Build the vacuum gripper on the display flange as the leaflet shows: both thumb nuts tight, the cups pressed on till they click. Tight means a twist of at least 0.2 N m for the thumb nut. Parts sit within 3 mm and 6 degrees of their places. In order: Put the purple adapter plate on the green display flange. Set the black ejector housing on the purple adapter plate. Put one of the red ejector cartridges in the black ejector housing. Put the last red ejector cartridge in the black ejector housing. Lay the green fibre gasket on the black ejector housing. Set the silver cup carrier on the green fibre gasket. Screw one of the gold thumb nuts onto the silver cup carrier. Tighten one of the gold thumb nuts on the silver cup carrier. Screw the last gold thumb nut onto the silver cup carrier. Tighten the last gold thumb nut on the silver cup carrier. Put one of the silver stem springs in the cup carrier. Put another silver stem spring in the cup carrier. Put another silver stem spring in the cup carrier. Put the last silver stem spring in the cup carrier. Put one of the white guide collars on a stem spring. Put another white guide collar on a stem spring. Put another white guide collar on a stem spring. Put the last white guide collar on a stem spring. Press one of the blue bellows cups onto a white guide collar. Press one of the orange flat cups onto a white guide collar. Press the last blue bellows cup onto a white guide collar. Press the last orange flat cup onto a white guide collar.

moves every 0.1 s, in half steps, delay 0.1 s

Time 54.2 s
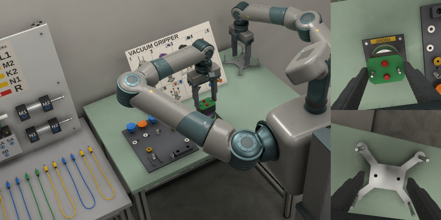C542 R556835695500600500552500415086e618757637 L508816599500600500411500454072e445743542

L502498499500500500510
L502498499500500500509
hold
hold
L501482497e504486499
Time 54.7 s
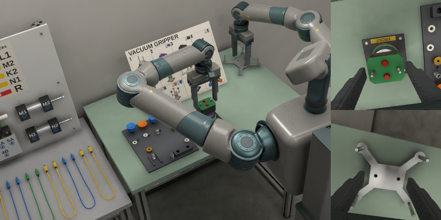C542 R556835695500600500552500415086e618757637 L507816599500600500411500454080e445743542

L501456497
L487428494
L466408486
L433414477
L400440467
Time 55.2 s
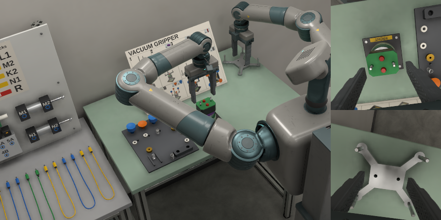C542 R556835695500600500552500415086e618757637 L505805598500600500411500454080e445738539

L376470460
L365488458e451526401
L360496457
L362498455
L362500455
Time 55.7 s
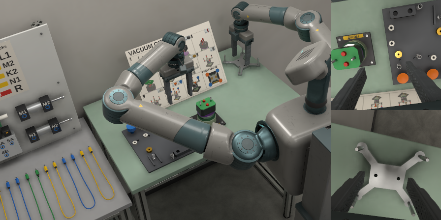C542 R556835695500600500552500415086e618757637 L479799591501600500411501454080e436740521

L362500455
L364500456e478530423
L367500459e483526432
L381500463e489518443
L405500469
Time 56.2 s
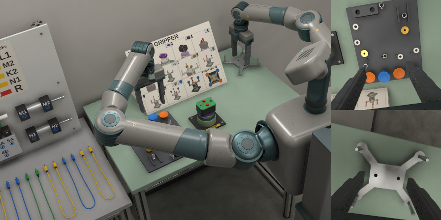C542 R556834695500600500552500415086e618757637 L452800582501600500411501454080e430747503

L435498478
L466496488
hold
L497498499
hold
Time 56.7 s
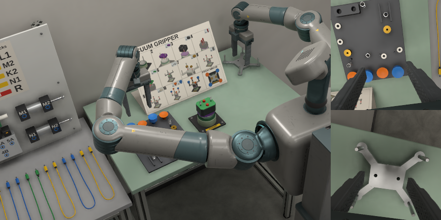C542 R556835695500600500552500415086e618757637 L440800579500600500411500454080e429750496

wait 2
R502506495
R504516494
R504526494
R505530496501502502500
R503528497
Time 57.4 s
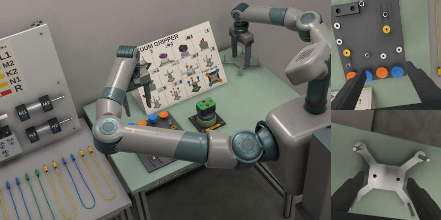C542 R556837695500600500552500415086e619758637 L440800579500600500411500454080e429750496

R503522497
hold
hold
hold
R504500499500500500460
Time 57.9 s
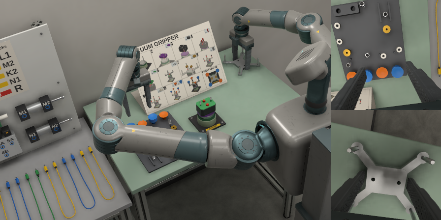C542 R556841695499600500551500414086e620760638 L440800579500600500411500454080e429750496

R504500499500500500460
R504498499500500500460
R502498499500500500490
R503496497500498500490
R504476488500494500490
R507454472500488500500
R511426447500476500500 L503496497
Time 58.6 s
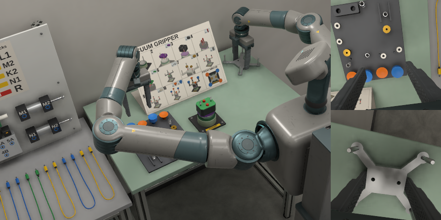C542 R556841694500600500552500415076e620760638 L440800579500600500411500454080e429750496

R516406423500464500500
R515400404500454500500
R512400394500448500500
R499408388498446501500
R485418383497444499500e523442486
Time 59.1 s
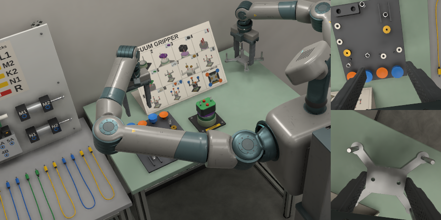C542 R558825680500600501571501430076e633746637 L440800579500600500411500454080e429750496

R466430378497444499500e497450484
R453442377497446499500e478458484
R439454377498450501500e461470486
R429462381498452501500e446476485
R422470383500452500500e433480483
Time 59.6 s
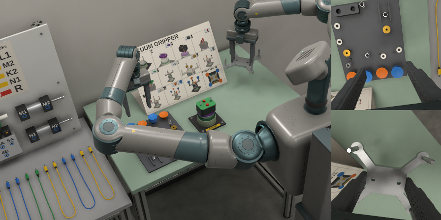C542 R552811657500600500592500461076e634736635 L440800579500600500411500454080e429750496

R418476385500452500500e421484481
R418478385500450500500e419488479
R416478385498450501500e416492476
R418478386498450501500e412494473
R417478387500452500500e409494468
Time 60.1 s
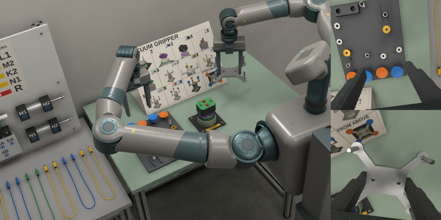C542 R535807634500600500600500494076e620732631 L440800579500600500411500454080e429750496

R417478387501452502500e407494464
R417478387501452502500e406496461
R419480388498452501500e407498456
R424480395500454500500
R438484412500462500500
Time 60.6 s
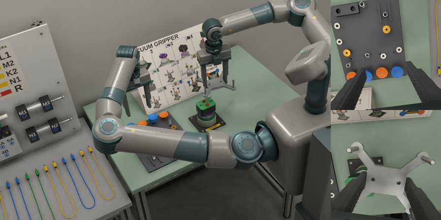C542 R518803612500600500596500527076e602730623 L440800579500600500411500454080e429749496

R454486433501472502500
R473490459499484503500
R486492479499492503500
R497496492
R501498497500498500500
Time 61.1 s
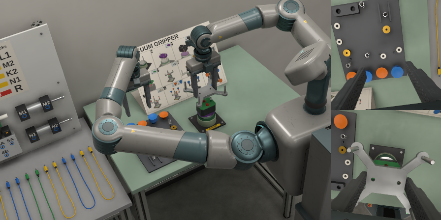C542 R508801599500600500589500545076e592729617 L440800579500600500411500454080e429749496

hold
hold
hold
hold
R503508497
R505518496
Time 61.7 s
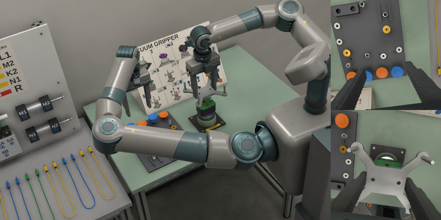C542 R508801599500600500589500546076e591730617 L440800579500600500411500454080e429749496

R505524496500502500500
R505522496
R504518499
R504518499
R502516499
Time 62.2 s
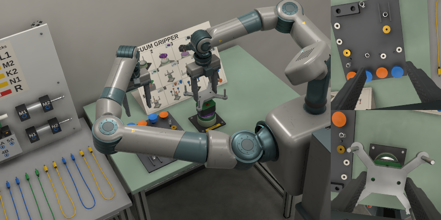C542 R508806598500600500589500545076e591732618 L440800579500600500411500454080e429749496

R502516499
R502512499
R504510499
hold
hold
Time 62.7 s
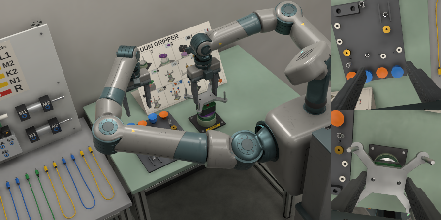C542 R508809598500600500589500545076e590734619 L440800579500600500411500454080e429749496

hold
hold
R503508497
R503518497
R503526497
R502524499
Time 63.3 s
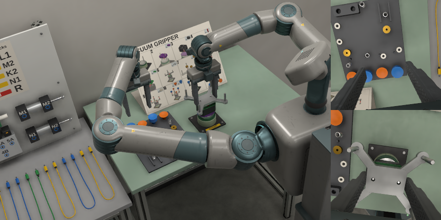C542 R508812598500600500589500545076e590735619 L440800579500600500411500454080e429749496

hold
R502506499
hold
hold
R504500499500500500510 L506516487
R504496499500500500508 L510538473
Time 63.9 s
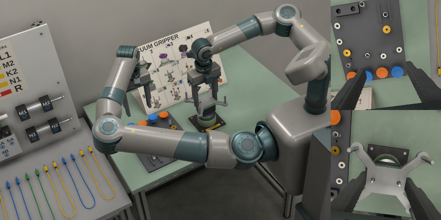C542 R508814598500600500589500545076e590737620 L440800579500600500411500454080e429749496

R504472499 L516564454
R508442499 L520582440500500500460
R533416503e531450498 L521594431500498500460
R566410507 L522600429502498499475
R602428513 L523598431
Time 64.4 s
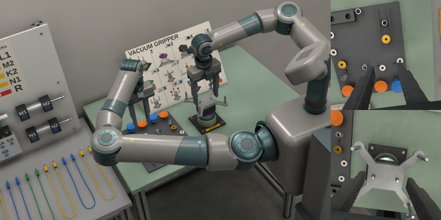C542 R509808598500600500589500545084e592733619 L443813570500600500411500454040e427756488

R628456515 L523592437
R644480518 L516578454
R648492519e630488540 L510562473
R651494520e634490534 L506538487
R651496520e637494529
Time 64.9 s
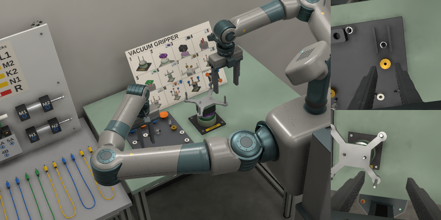C542 R532798602499600500589501545084e614726626 L446831560500600500412500453035e427764476

R650496518e639500524 L503504497
R650496518e641506517
R648498517e641510510
R639498517e635514504
R612508512
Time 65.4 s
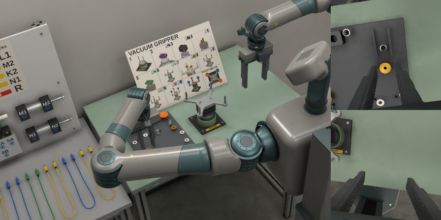C542 R561798606499600500589501545084e643725631 L446833559500600500412500453035e427765476

R581516508
R546516503
hold
hold
hold
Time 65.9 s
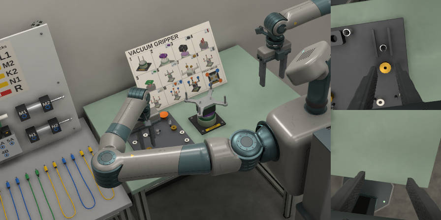C542 R577800608499600500589501545084e659728631 L446833559500600500412500453035e427765476

hold
hold
hold
L502498499498496501500
L502500499498492501500
L504500501500488500500
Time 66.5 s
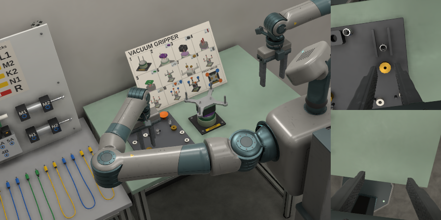C542 R577800608500600500589500545084e659728631 L446833559500600500412500452035e427765476

L504500501500486500500
L504500501500484500500
L502502499500484500500
L502512499
L502522499
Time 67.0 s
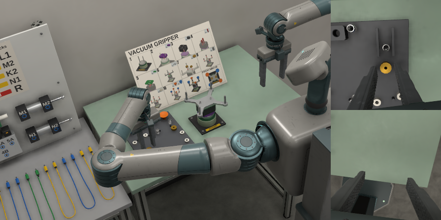C542 R577800608500600500589500545084e659728631 L446834559500600500417500444035e427765476

L504526499e500498506
L504524499500498500500
L504514501
hold
hold
